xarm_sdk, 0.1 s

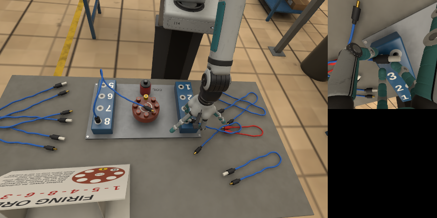R 550 55 891, 0 0 -100, -97 -26 0, 38, tips 0 -27 146, 113 -36 129, 16 21 146, -16 22 146, -113 -36 129. Base. Camera 926 -144 1537, -54 9 -84, -2 99 12
arm.set_servo_cartesian([550.2, 55.1, 890.8, -179.8, 0.2, -74.9])
arm.set_gripper_position(204)
arm.move_thumb(0.0, -27.2, 146.3)
arm.move_index(113.4, -36.5, 128.8)
arm.move_middle(15.8, 21.4, 146.2)
arm.move_ring(-15.8, 21.9, 146.5)
arm.move_little(-112.7, -36.4, 129.1)
base.move(0.0, 0.0, 0.0)

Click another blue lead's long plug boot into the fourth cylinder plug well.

arm.set_servo_cartesian([549.9, 55.4, 881.7, -179.8, 0.2, -74.9])
arm.set_gripper_position(203)
arm.move_thumb(0.0, -27.0, 146.1)
arm.move_index(113.3, -36.5, 128.9)
arm.move_middle(15.9, 21.5, 146.2)
arm.move_ring(-15.9, 22.0, 146.4)
arm.move_little(-112.8, -36.1, 128.9)
